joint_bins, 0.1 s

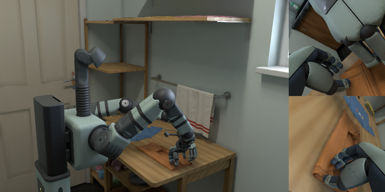R joints 144 24 -5 111 -23 -31 -85, 447 -206 35, 0 -1 -100, 20 98 -1, 25, tips 13 21 105, 18 58 105, 3 58 105, -10 58 102. L joints 106 -23 41 41 4 -46 -62, 539 -208 37, -1 1 -100, -8 100 1, 24, tips 13 -21 104, 17 -57 105, 4 -58 105, -11 -58 102. Torso joints 565. Base. Camera -437 -1176 726, 56 79 -25, 82 -58 1

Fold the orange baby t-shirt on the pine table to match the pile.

127 128 128 128 128 129 127 76 128 128 128 128 128 128 128 128 128 128 128 128 127 127 127 127 128 128 128 75 128 128 128 128 128 128 128 128 128 128 128 128 128 128 128 128
